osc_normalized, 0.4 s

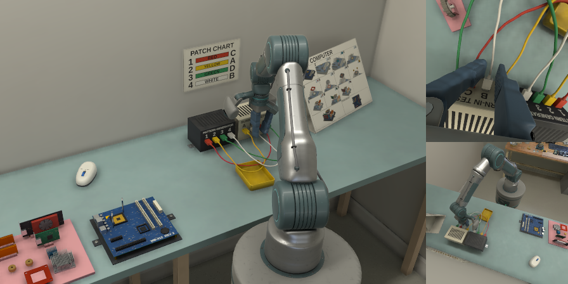R 639 -129 877, 0 0 -100, -22 98 0, 22. Base. Camera -843 512 1909, 79 -25 -56, -29 -96 2

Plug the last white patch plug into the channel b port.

[0.016, -0.012, -0.002, 0.000, 0.000, 0.000, 0.81, 0.000, 0.000, 0.000]
